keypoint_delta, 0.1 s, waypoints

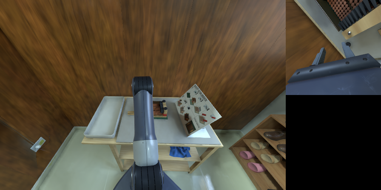R 14 602 786, 17 85 50, -42 52 -75, 56. Base. Camera 1566, 0 61 79, 100 0 0

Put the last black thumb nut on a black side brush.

R460505508463501511548496493 B500500500
